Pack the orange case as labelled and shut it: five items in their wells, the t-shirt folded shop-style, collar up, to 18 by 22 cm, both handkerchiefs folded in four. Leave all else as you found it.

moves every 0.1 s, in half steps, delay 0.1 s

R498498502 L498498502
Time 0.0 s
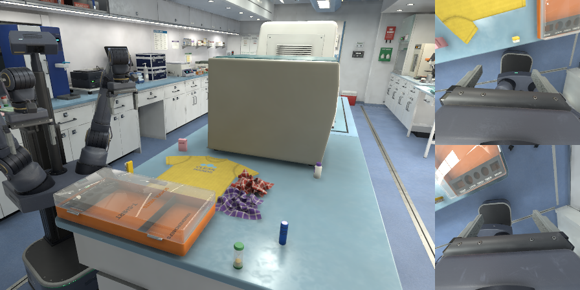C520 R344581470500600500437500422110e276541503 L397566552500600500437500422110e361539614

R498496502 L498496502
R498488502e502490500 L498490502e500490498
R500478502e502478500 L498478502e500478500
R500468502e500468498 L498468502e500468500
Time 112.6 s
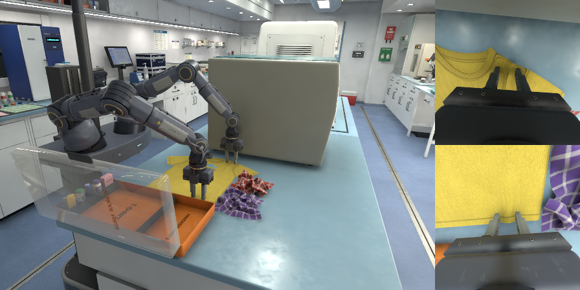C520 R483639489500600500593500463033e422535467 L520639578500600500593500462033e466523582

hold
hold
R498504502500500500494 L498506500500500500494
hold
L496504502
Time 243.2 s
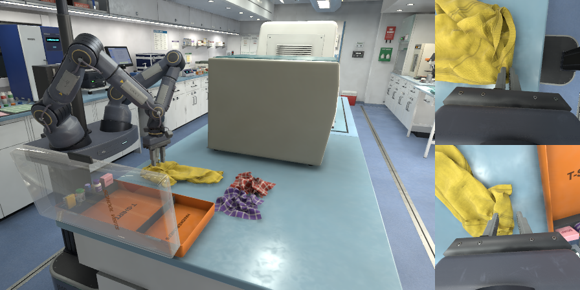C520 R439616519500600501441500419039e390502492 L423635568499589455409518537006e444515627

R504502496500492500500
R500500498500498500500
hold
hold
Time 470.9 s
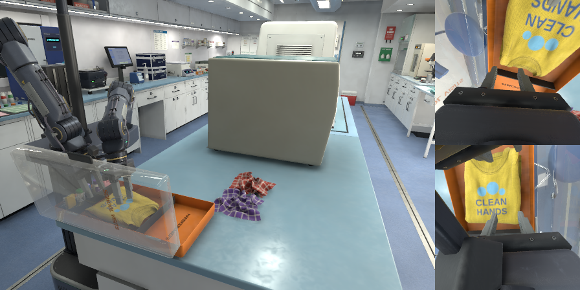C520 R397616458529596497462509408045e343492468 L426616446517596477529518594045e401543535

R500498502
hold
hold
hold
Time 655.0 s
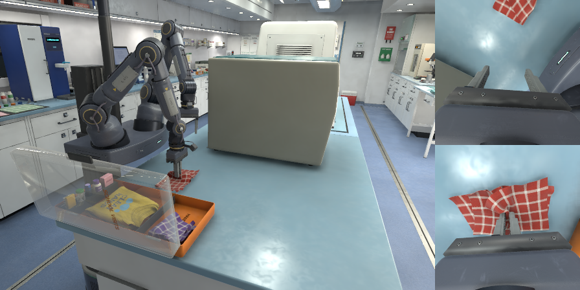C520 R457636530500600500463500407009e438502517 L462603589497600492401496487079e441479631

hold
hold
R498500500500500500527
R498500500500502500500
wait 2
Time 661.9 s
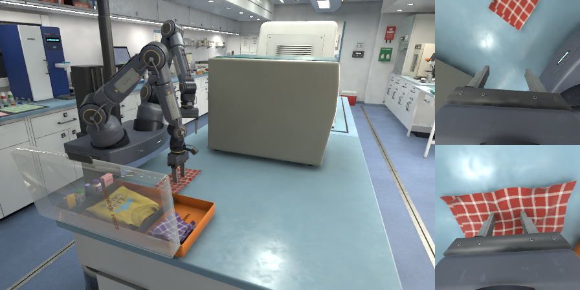C520 R458639530501600501463501407055e441505518 L462603589497600492401496487079e441479631

R498504500
R498506500
hold
R498504500
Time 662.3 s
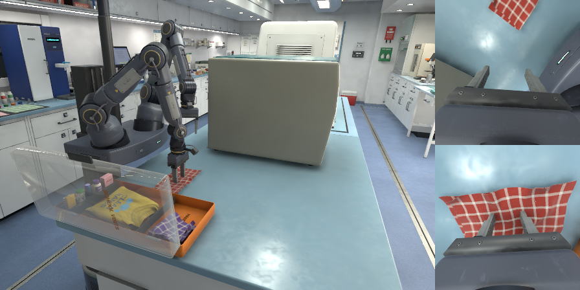C520 R458640530500600500463500407055e441505519 L462603589497600492401496487079e441479631

hold
R498504500500500500494
hold
R498504500502500500494
hold
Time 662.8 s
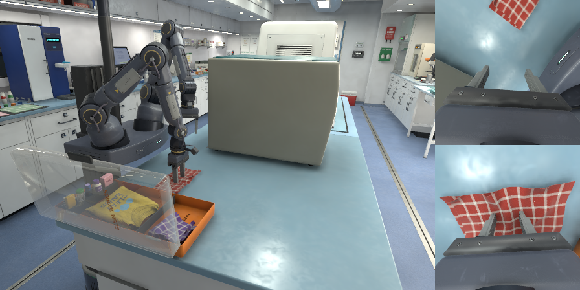C520 R458640530500600500462500407049e441505518 L462603589497600492401496487079e441479631

R498504500500500500495
hold
hold
hold
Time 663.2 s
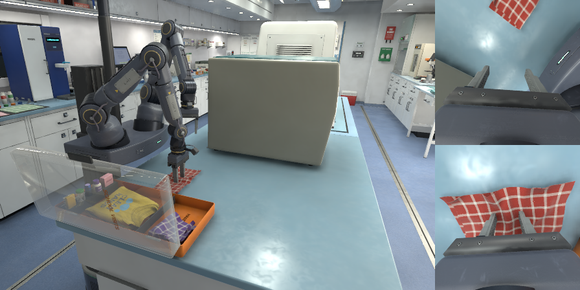C520 R458640530500600500462500407045e441505518 L462603589497600492401496487079e441479631

R498504500502500500494
hold
R498504500500500498495
hold
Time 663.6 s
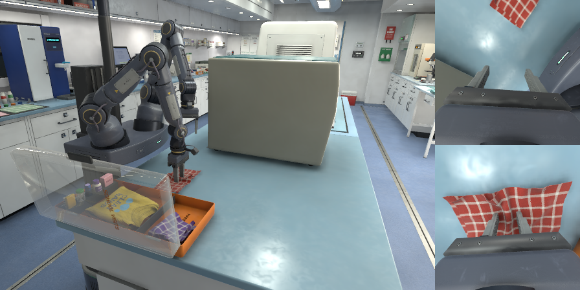C520 R458640530500600500462500407034e441505518 L462603589497600492401496487079e441479631

R498504502500500500495
hold
R498504500502500500495
hold
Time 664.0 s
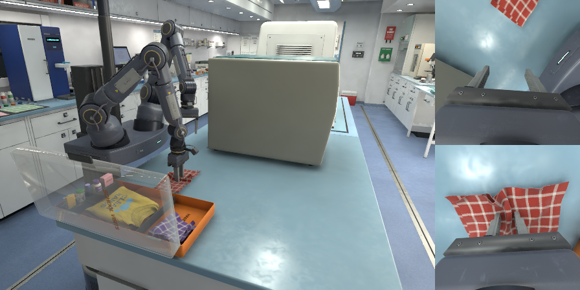C520 R458640530500600500462500407024e441505518 L462603589497600492401496487079e441479631

R496504500500500500495
hold
R498504500500500500494
hold
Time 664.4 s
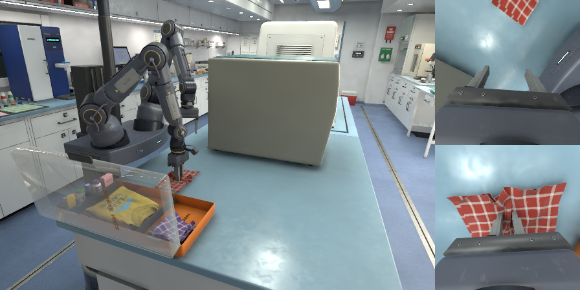C520 R458640530500600500462500407014e441505518 L462603589497600492401496487079e441479631

R498506500500500500493
R498504500500500500493
R496504500500500500495
hold
hold
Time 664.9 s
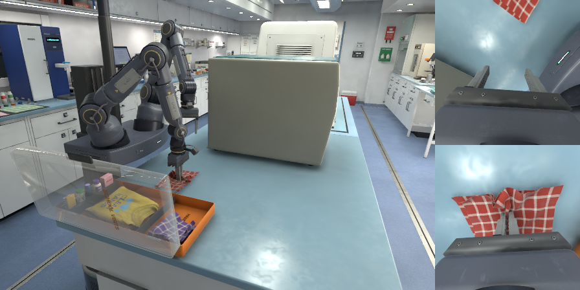C520 R458640530500600500462500407005e441505519 L462603589497600492401496487079e441479631

hold
hold
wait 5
R498496500
R496492500
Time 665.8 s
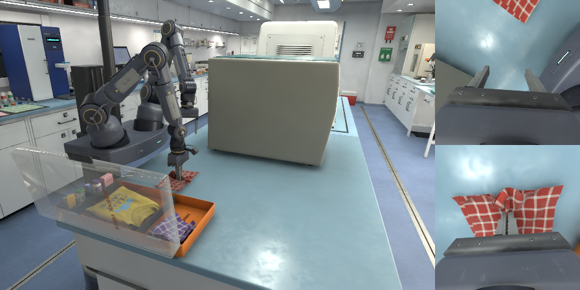C520 R458639530500600500462500407003e441505518 L462603589497600492401496487079e441479631

R496484500
R498474500
R498470498
R498472500
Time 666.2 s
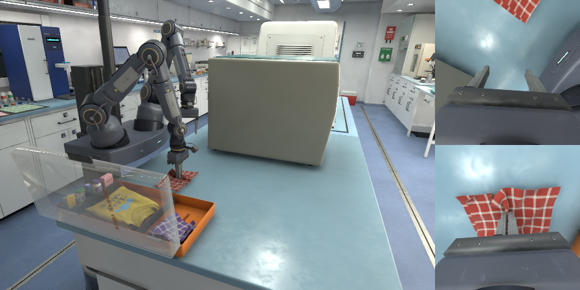C520 R458635530500600500462500407003e438502517 L462603589497600492401496487079e441479631

R498472500
R498472500
R498476500
R500480500
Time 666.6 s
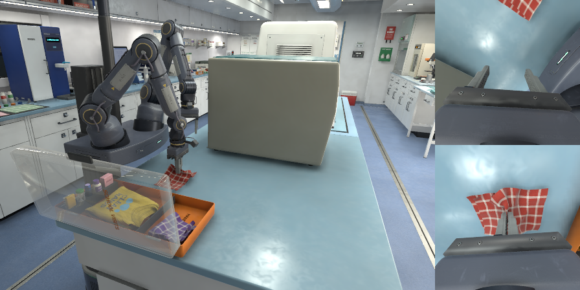C520 R458629530500600500462500407003e433498514 L462603589497600492401496487079e441479631

R498484500
R498488500
hold
R498498500
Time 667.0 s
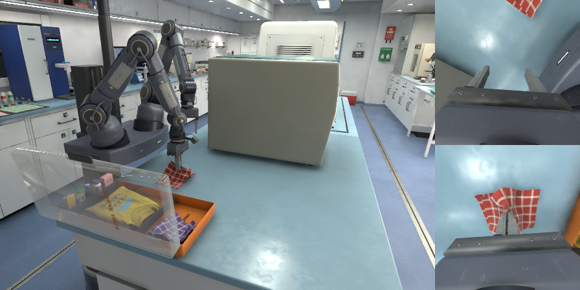C520 R458627530500600500462500407003e431496514 L462603589497600492401496487079e441479631

hold
hold
R498486500
R498474500
R500460498
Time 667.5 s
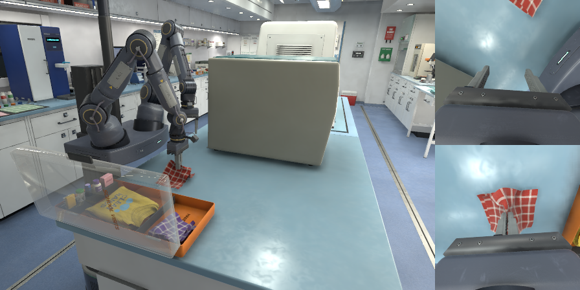C520 R458624530500600500462500407003e429494513 L462603589497600492401496487079e441479631

R502454498
R506452494502502500500
R511452491504502500500
R515458483504500498500
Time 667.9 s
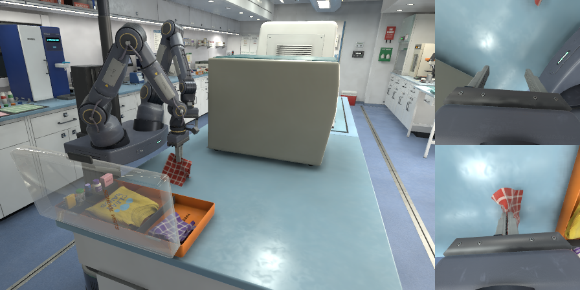C520 R460614529500600501462501408003e421490508 L462603589497600492401496487079e441479631

R522464473504500498500
R524472468504500498500
R524478464504500498500
R526484464506500496500
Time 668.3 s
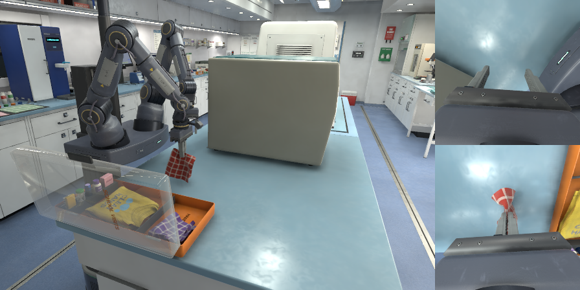C520 R465607522501600505462505408003e417489501 L462603589497600492401496487079e441479631

R528490464506500496500
R531492462506500496500
R533496462506500496500
R533498462506500496500
